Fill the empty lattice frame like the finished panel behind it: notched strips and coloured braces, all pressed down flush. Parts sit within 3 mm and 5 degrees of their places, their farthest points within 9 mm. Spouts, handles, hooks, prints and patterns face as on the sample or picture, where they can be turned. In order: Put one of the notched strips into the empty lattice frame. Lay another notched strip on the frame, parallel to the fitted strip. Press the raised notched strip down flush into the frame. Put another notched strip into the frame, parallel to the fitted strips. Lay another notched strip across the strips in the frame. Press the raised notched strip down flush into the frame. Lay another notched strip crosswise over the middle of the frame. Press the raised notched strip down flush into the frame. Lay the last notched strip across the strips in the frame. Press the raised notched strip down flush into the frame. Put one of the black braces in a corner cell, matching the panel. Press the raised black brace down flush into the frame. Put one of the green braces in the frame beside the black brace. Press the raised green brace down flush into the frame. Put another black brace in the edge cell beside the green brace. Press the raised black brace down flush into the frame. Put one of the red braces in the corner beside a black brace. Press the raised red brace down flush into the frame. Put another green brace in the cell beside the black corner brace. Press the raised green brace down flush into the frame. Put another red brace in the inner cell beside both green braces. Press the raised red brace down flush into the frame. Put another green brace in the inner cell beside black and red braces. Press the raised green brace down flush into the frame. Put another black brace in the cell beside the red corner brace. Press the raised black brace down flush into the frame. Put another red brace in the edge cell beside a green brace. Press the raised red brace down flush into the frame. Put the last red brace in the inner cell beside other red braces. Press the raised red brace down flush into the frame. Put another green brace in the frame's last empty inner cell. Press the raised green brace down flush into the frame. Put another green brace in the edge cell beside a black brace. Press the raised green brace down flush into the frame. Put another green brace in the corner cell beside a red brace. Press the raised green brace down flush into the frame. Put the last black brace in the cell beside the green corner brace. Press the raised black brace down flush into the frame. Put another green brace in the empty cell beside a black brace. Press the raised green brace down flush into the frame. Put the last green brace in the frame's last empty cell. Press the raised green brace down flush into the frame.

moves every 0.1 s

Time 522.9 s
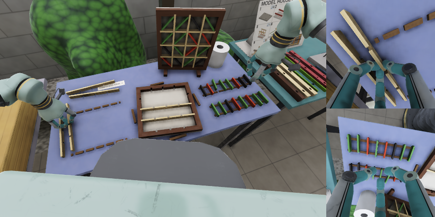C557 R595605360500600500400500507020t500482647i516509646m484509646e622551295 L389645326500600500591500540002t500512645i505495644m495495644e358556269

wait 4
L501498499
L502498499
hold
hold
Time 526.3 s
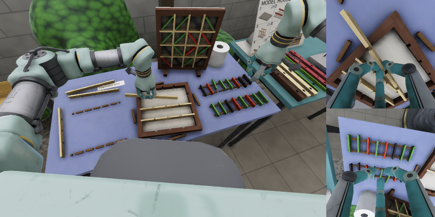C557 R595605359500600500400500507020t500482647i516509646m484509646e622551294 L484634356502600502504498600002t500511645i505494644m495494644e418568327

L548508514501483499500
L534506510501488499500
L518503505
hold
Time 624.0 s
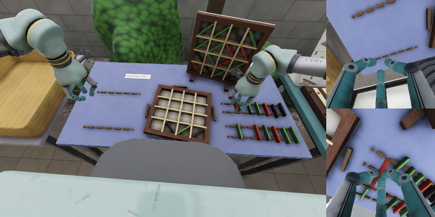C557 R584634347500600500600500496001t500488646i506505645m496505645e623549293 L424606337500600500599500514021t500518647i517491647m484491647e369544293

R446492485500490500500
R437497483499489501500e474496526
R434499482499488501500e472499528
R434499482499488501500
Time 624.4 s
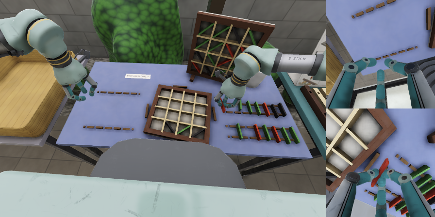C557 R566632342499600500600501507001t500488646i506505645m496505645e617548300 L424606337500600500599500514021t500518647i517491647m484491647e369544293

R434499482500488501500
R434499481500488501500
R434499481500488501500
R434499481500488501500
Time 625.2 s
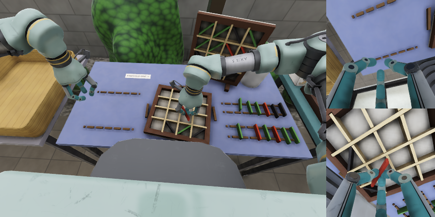C557 R522632331498600499594502534001t500488646i506505645m496505645e589550319 L425606337500600500599500514021t500518647i517491647m484491647e370544293

R435503481500488501500
R437505482500489501500
R441506483500489501500
R454505487500491501500
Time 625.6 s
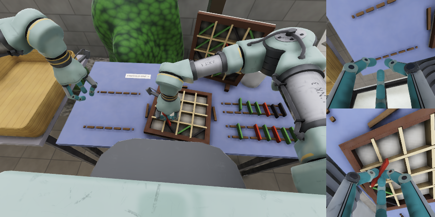C557 R502634326498600499589502546001t500488646i506505645m496505645e570553324 L425606337500600500599500514021t500518647i517491647m484491647e370544293

R468503490500494501500
R483501494
hold
hold
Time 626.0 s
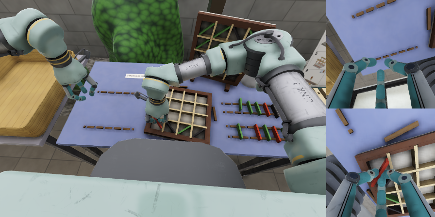C557 R493635323498600498586503551001t500488646i506505645m496505645e562554325 L425606337500600500599500514021t500518647i517491647m484491647e370543293

hold
hold
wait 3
R502499499
hold
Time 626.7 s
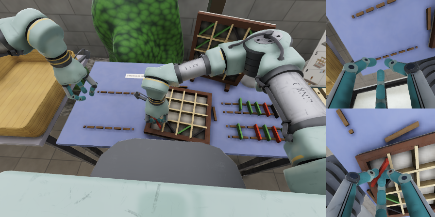C557 R493635323497600498586503551001t500488646i506505645m496505645e561554325 L425606337500600500599500514021t500518647i517491647m484491647e370543293

hold
hold
R501502498500499500500
R501505498
R501507498
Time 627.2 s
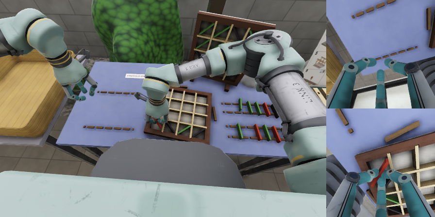C557 R493636323497600498586503551001t500488646i506505645m496505645e562555325 L425606337500600500599500514021t500518647i517491647m484491647e370543293

R501507499
R501506499
R501506499
R501506499
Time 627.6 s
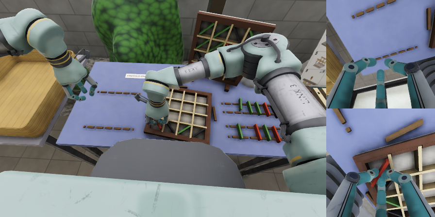C557 R493638323497600498586503551001t500488646i506505645m496505645e561556325 L425606337500600500599500514021t500518647i517491647m484491647e370543293

R501505499
R501504499
hold
hold
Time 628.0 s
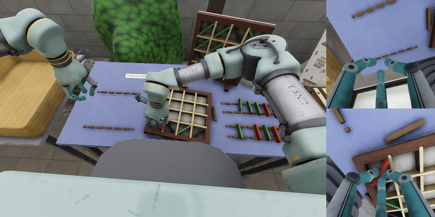C557 R493640324497600499586503551001t500488646i506505645m496505645e561557325 L425606337500600500599500514021t500518647i517491647m484491647e370544293

hold
R501500499
R501499499t500520488i478486482m522485482
Rt500507497i492495495m508494495
Rt500499500i501500500m499500500
Rt500498500i502501500m498501500
Rt500497500i502501500m498501500
Rt500497499i503501499m497501499
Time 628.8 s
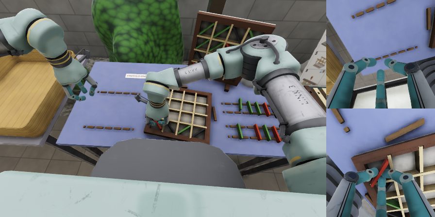C557 R493639323497600498586503551007t500485646i508507646m493507645e561557325 L425606337500600500599500514021t500518647i517491647m484491647e370544293

Rt500493499i507503500m491503500
Rt500495500i508503501m489503501
Rt500497501m492502502
Rt500500501i504501501
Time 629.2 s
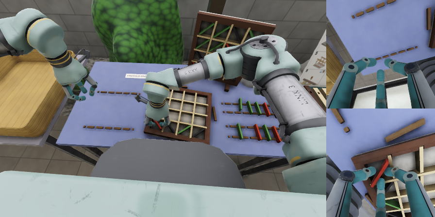C557 R493640323497600498586503551022t500480646i515510646m484510646e561557325 L425606337500600500599500514021t500518647i517491647m484491647e370543293

R501498499
R501495499
R502491499
R502488499
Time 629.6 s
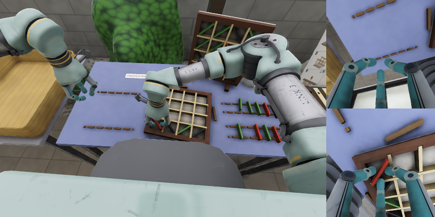C557 R493638323497600498586503551023t500480647i517510646m483510647e561557325 L425606337500600500599500514021t500518647i517491647m484491647e370543293

R501486499
R498488497501499499500
R495490496
R492496494500498499500
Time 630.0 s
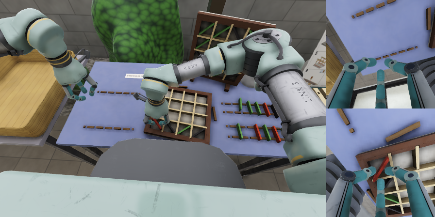C557 R492635323498600499585502552023t500480647i517510646m483510647e561554325 L425606337500600500599500514021t500518647i517491647m484491647e370543293

R492500494500498499500
R495505495
R498508497
R500510498
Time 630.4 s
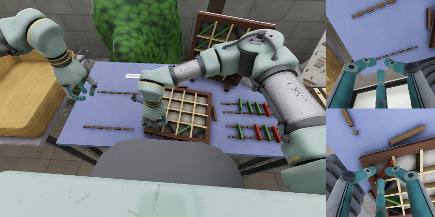C557 R491636322499600499585501553023t500480647i516510646m483510646e558554326 L425606337500600500599500514021t500518647i517491647m484491647e370544293

R501512499
R501514499i501500501m499500500
R501515499i501500501
R501513499i502501501
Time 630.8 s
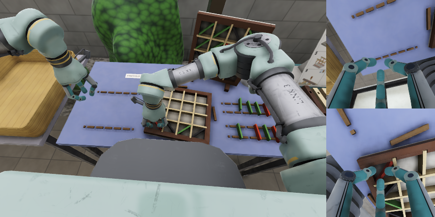C557 R490639322499600499585501553023t500480647i516509646m483509646e557556326 L425606337500600500599500514021t500518647i517491647m484491647e370544293

R501510498m499501501
hold
Ri503501502m500501502
Ri503501502
hold
Ri503502502
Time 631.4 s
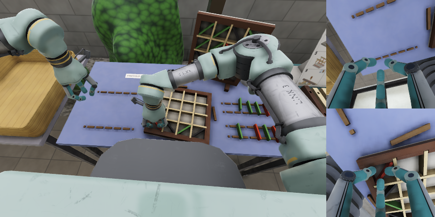C557 R490640322499600499585501553023t500480647i516509646m483509646e557557326 L425606337500600500599500514021t500518647i517491647m484491647e370544293

Ri503502503m499502503
R501503499i504502503
R501498499m498502503
R503489499500500501500m498502502
R506479500500501501500
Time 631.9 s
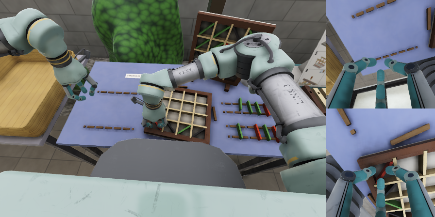C557 R491638322499600499585501553026t500480647i519511648m482511648e557556325 L425606337500600500599500514021t500518647i517491647m484491647e370544293

R517473503501504501500t500502500i499499500m501499500
R531477507501507501500i497498499m502498499
R545486510502510501500i496498498
R556493514502512501500m501499499
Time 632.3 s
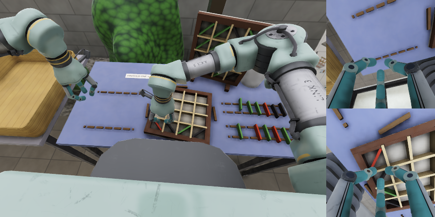C557 R501632324498600501588502547021t500482647i517509647m484509647e566551325 L425606337500600500599500514021t500518647i517491647m484491647e370543293

R563497516502513501500
R566499517502514500500
R566499517502514500500
R565499517503514500500
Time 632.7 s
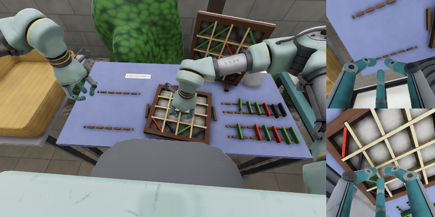C557 R521632330498600503595501532020t500482647i516509646m484509647e586549320 L425606337500600500599500514021t500518647i517491647m484491647e370543293

R566499517503514500500
R566499516503514500500
R566499516502514500500
R566499517502514500500
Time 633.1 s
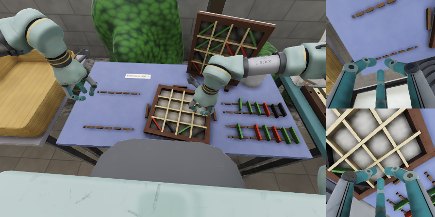C557 R542632336498600506599501517020t500482647i516509646m484509647e604548311 L424606337500600500599500514021t500518647i517491647m484491647e370544293

R566499517502514500500
R566499517503514499500
R566499517503514499500
R565499517503514499500
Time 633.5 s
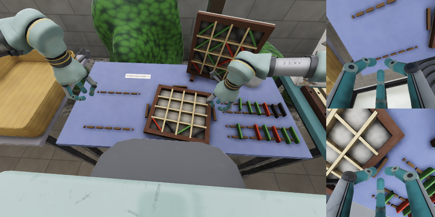C557 R564632342500600509600500501020t500482647i516509646m484509647e617548300 L424606337500600500599500514021t500518647i517491647m484491647e369544293

R565502517503514499500
R565505517503514499500
R564510516502514499500
R562513516502513499500
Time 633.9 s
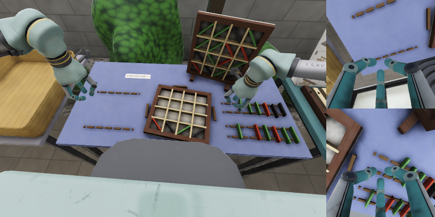C557 R585634348502599512599500485020t500482647i516509646m484509647e625549291 L424606337500600500599500514021t500518647i517491647m484491647e369544293

R554512513502512499500
R541510510502509499500
R526506506
hold
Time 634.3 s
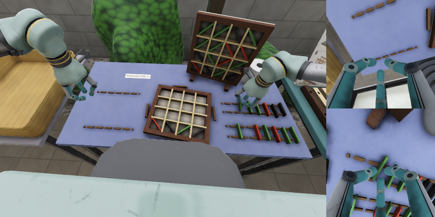C557 R598637352504599513597499476020t500482647i516509646m484509647e628551287 L424606337500600500599500514021t500518647i517491647m484491647e369544293

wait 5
R499498499
hold
hold
R498503499500501500500
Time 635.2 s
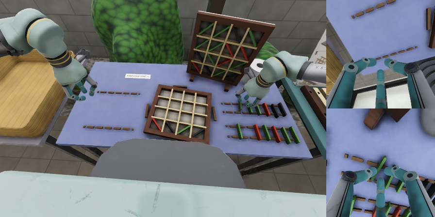C557 R598637352504599513597499476020t500482647i516509646m484509647e628552287 L424606337500600500599500514021t500518647i517491647m484491647e369544293

R498508500501502501500
R498513500
R499514500
R500512499500500500500
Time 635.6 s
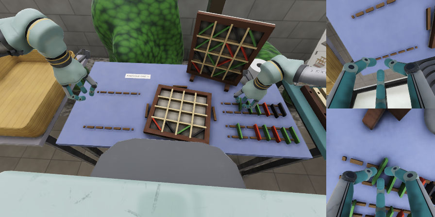C557 R598642352504599514597500474020t500482647i516509646m484509647e627554288 L424606337500600500599500514021t500518647i517491647m484491647e369544293

R500510498
hold
hold
hold
Rt500504500i497498500m504498500
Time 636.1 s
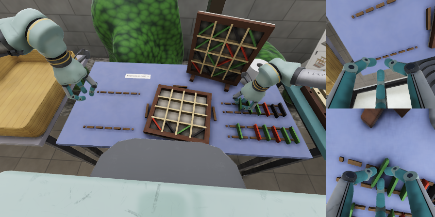C557 R598644352504599513597500474020t500482647i516509646m484509647e627555288 L424606337500600500599500514021t500518647i517491647m484491647e369544293

Rt500505500i496498500m505497500
Rt500505500i496498500m505497500
Rt500505500i496498500m505497499
Rt500500499i496497500m501499499
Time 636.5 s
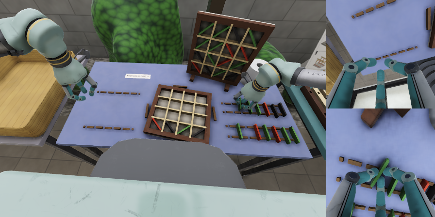C557 R598644352504599513597500474012t500486647i512508647m489507647e627555288 L424606337500600500599500514021t500518647i517491647m484491647e369544293

Rt500500499i495497500
Ri495496499
Rt500505498i495496497m506496497
Rt500516492i484490488m518489488
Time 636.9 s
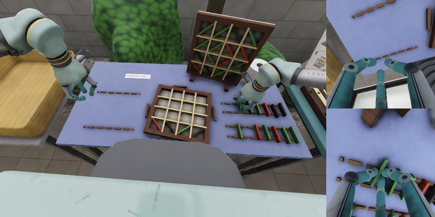C557 R598644352504599513597500474009t500485647i508505647m489507646e627555288 L424606337500600500599500514021t500518647i517491647m484491647e369544293

Rt500525485i474484478m528483478
Rt500527482i473482475m527482476
Rt500526483i473482474m526483476
Rt500525484i473482475
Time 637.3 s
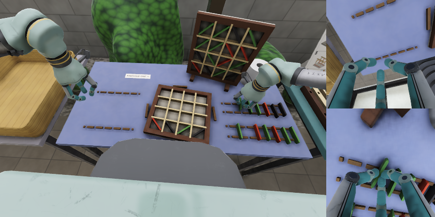C557 R598644352504599513597500474002t500488645i505505645m495506644e627555288 L424606337500600500599500514021t500518647i517491647m484491647e369544293

hold
hold
R500493499
R500485499
R499474499
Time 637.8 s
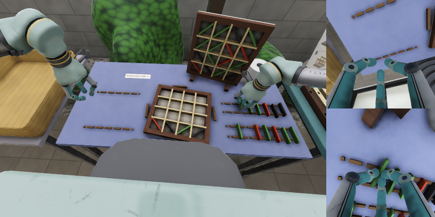C557 R598642352504599513597500474002t500488645i505505645m495506644e627554288 L424606337500600500599500514021t500518647i517491647m484491647e369544293

R496468498500501500500
R487469494500505500500
R476476488500510500500
R462485482500515501500
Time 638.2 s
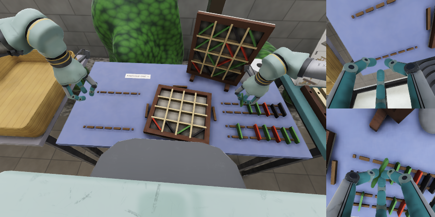C557 R593633350504599513595500468002t500488645i505505645m495506644e628550287 L424606337500600500599500514021t500518647i517491647m484491647e369544293

R451493477500519501500
R444497474500522501500
R441499472500523501500
R440499472501524501500
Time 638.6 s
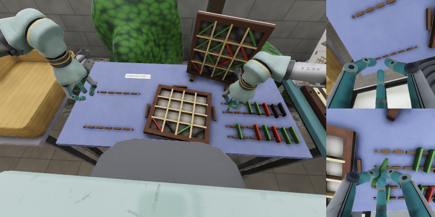C557 R576632342507599512585501447002t500488645i505505645m495506644e625550292 L424606337500600500599500514021t500518647i517491647m484491647e369544293

R440499472501524501500
R440501472501524501500
R440503472500524501500
R442505473500523501500
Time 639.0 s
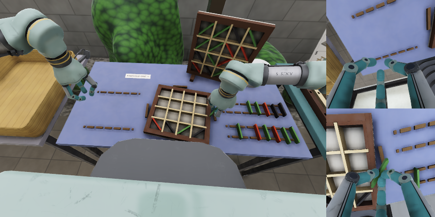C557 R556633333509599511567502426002t500488645i505505645m495506644e616554301 L424606337500600500599500514021t500518647i517491647m484491647e370544293

R446506474500522501500
R457506479501517501500
R470504485501512501500
R484502491500507500500
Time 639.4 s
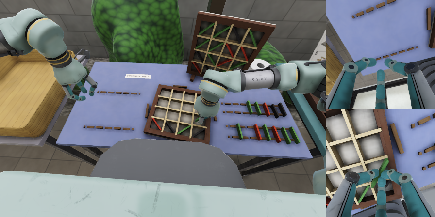C557 R542635327510599510552503415002t500488645i505505645m495506644e605559310 L425606337500600500599500514021t500518647i517491647m484491647e370544293

hold
hold
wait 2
R500499499
R501501499501500501500
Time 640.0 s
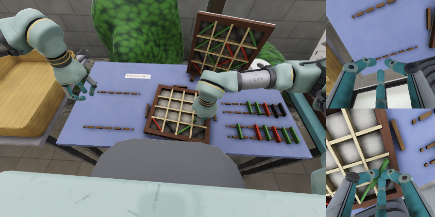C557 R541635327511599509551503414002t500488645i505505645m495506644e602560311 L424606337500600500599500514021t500518647i517491647m484491647e370544293

R502504499
R503507499502499501500
R502508499
R502507499
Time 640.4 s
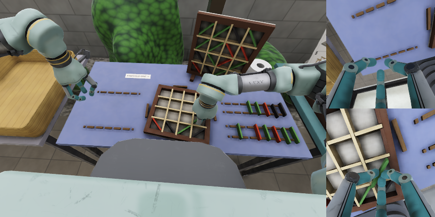C557 R542637327510599511551504414002t500488645i505505645m495506644e603561310 L424606337500600500599500514021t500518647i517491647m484491647e370544293

R501506499500500500500
R501505499
R501506499
R501505499
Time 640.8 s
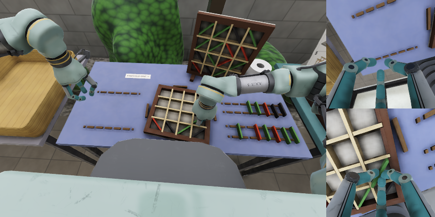C557 R542639327510599511551504414001t500489645i505505645m495506644e603563310 L424606337500600500599500514021t500518647i517491647m484491647e370544293

hold
Ri473482475
Rm525482477
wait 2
R500501499
R500499499t500519489i479486483m520486484
Rt500507497i492495495m507495495
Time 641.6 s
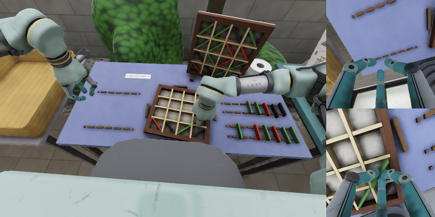C557 R542639327510599511551504414002t500488645i506506645m495506644e603563310 L424606337500600500599500514021t500518647i517491647m484491647e370544293

Rt500499500i501500500m499500500
Rt500498500i502501500m498501500
Rt500497500i502501500m498501500
Rt500496500i503501500m497501500
R501499499t500493500i509503500m492502501
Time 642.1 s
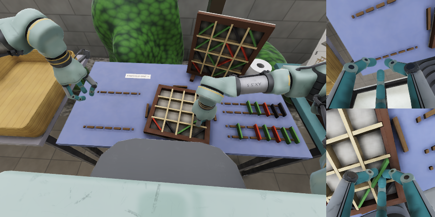C557 R542639327510599511551504414009t500485646i508508645m493508644e603563310 L424606337500600500599500514021t500518647i517491647m484491647e370544293

Rt500495501i511503501m489502502
Ri508502501m491502502
Ri503501501m496501501
hold
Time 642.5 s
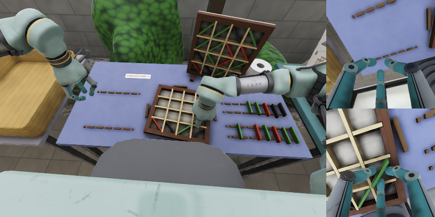C557 R542639327510599511551504414024t500480647i518510646m483510646e603563310 L424606337500600500599500514021t500518647i517491647m484491647e370544293

R501495498
R501492498
R501488498
R501487499
